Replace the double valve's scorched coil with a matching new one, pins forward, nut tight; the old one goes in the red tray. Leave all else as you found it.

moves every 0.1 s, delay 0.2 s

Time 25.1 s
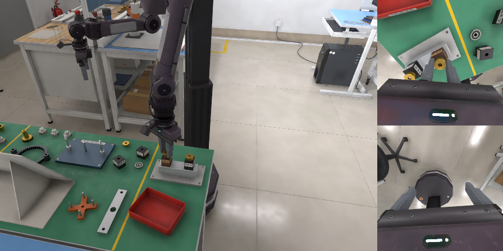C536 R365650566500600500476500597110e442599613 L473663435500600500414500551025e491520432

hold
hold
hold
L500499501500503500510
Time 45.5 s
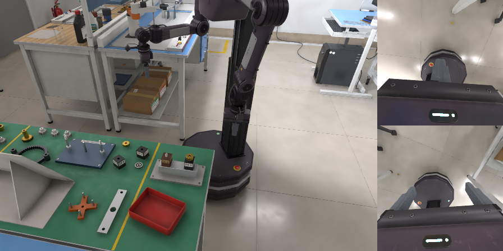C536 R430674617500600500475500597110e507621665 L546695504500600500401500514000e557553484

R500519501e499520499 L500518501e500519500
R500519501e499520499 L500519501e500520500
R501519502e499520500 L501519501e500520500
R501520502e499520500 L501520501e500521500
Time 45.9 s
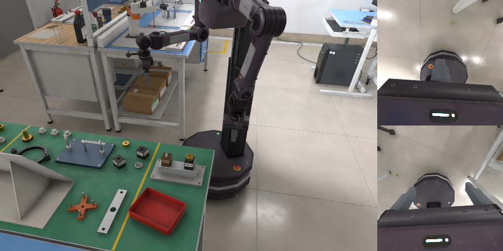C536 R430683617500600500475500597110e507630665 L545704504500600500401500514000e557562484

R501520501e499520500 L501519501e500520500
R501519501e499520499 L501519501e500520500
R500518501e499520499 L500518500e500519500
R500520501e499520499 L500520501e500521500
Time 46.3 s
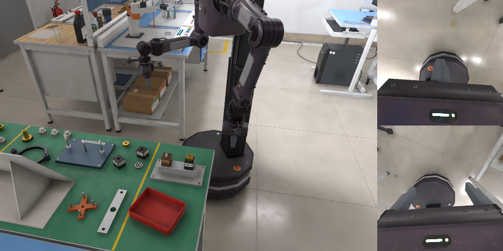C536 R430693617500600500475500597110e507641665 L546714504500600500401500514000e557573484

R501520501e499520500 L500520501e500521500
R501519501e499520500 L501519501e500520500
R501519501e499520500 L501518500e500519500
R500519501e499520499 L500518501e500519500
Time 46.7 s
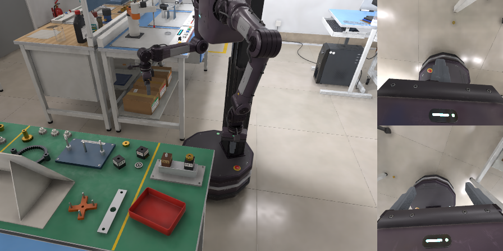C536 R430701617500600500475500597110e507648665 L545722504500600500401500514000e557580484

R500520501e499520499 L500520501e500521500
R501520501e499520500 L501520501e500521500
R501519500e499520500 L501518501e500519500
R501519501e499520499 L500519501e500520500
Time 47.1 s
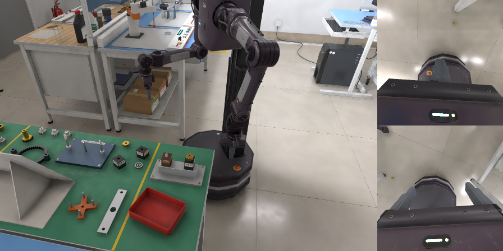C536 R430711617500600500475500597110e507659665 L546732504500600500401500514000e557591484

R500519501e499520499 L500519501e500520500
R500520501e499520499 L501519501e500520500
R500520501e499520500 L501520500e500521500
R501520501e499520500 L500520500e499521500
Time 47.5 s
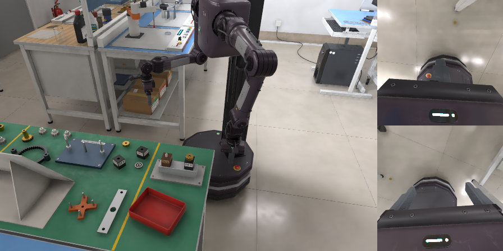C536 R430718617500600500475500597110e507666665 L545740504500600500401500514000e557598484

R501519501e499520500 L500519501e499520500
R501518501e499520500 L500518501e500519500
R500519500e499520499 L502519501e500520500
R500520500e499520499 L501520501e500521500
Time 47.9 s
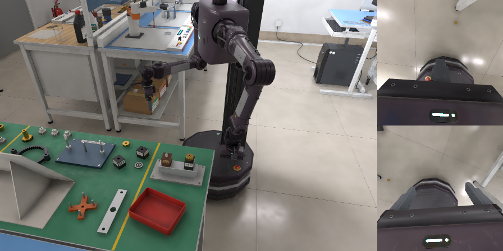C536 R430729618500600500475500597110e507677665 L545750504500600500401500514000e557609484

R501519501e499520500 L499519500e500520500
R501519501e500520500 L500519500e500520500
R501520501e500520499 L500519501e500520500
R500520501e499520499 L501519501e500520500
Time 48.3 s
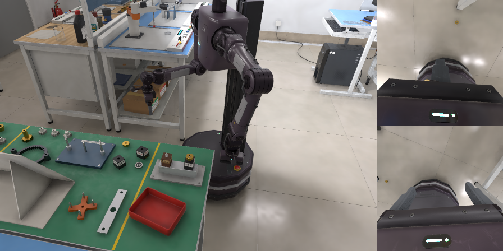C536 R430736617500600500475500597110e507684665 L546758504500600500401500514000e557616484

R500518501e499520500 L501518501e500519500
R500515500e499520500 L500516500e500517500
R501513500e499519500 L500512500e501514500
R500510501e499513500 L500509501e501510500
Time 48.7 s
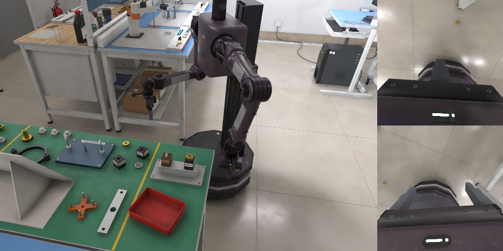C536 R430746617500600500475500597110e507695665 L546768504500600500401500514000e557626484

R500506501e499507500 L501506501
R500503501
hold
hold
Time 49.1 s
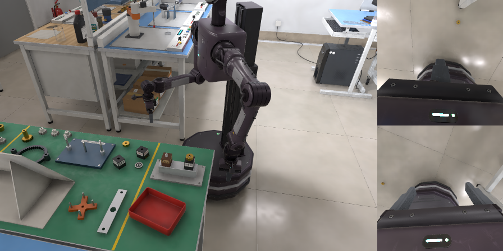C536 R430750617500600500475500597110e507699665 L546771504500600500401500514000e558629484

hold
L500501501
R501502500e499503500 L500503501e500504500
R501506500e499507500 L501506500e500507500
R500510501e499511500 L501509500e500510500
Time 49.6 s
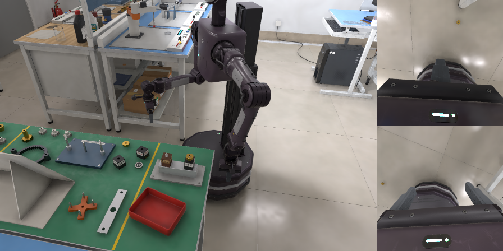C536 R430750618500600500475500597110e507699665 L545772504500600500401500514000e557629484

R500514501e500514499 L500513500e500514500
R500517501e500518499 L500517501e500518500
R501521500e500520500 L500521501e500522500
R501524501e499520500 L500524501e499525500
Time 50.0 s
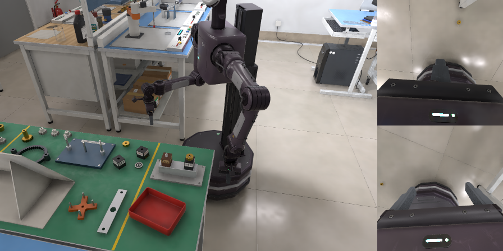C536 R430755617500600500475500597110e507703665 L546776504500600500401500514000e558634484

R500524501e500520500 L501524500e499524500
R500522501e500520499 L500522500e500523500
R501520501e500520500 L501520501e500521500
R501520501e499520500 L501519501e500520500
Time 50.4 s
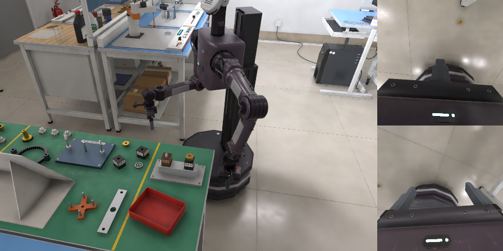C536 R430765617500600500475500597110e507712665 L545787504500600500401500514000e557644484

R500519500e499520500 L499518500e500519500
R500519500e499520500 L501518500e500519500
R500520501e500520500 L500520501e500521500
R500519501e500520500 L500519501e500521500
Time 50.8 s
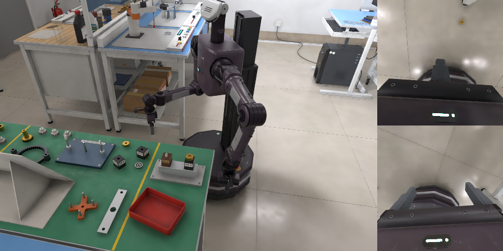C536 R430774617500600500475500597110e507721665 L546796504500600500401500514000e557653484

R501518500e499520500 L500518500e500519500
R501519500e499520500 L500519500e500520500
R500520501e500520500 L500520501e500521500
R500521501e500520499 L501520501e500521500
